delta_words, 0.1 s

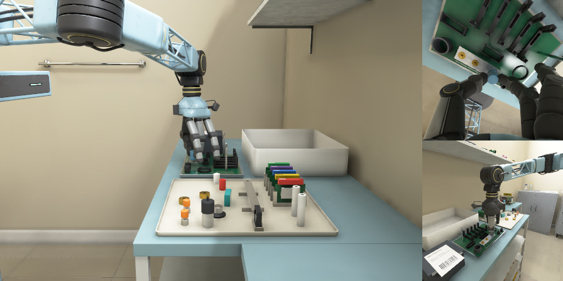R -57 258 1112, 2 100 -3, 51 -4 -86, 17, tips 0 -21 175, 30 95 176, 0 19 177, -30 95 176. Camera 321, 0 20 98, 100 0 0

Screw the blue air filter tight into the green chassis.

R right 0 cw 7 close 15t500516494i500500500m500474489r500500500
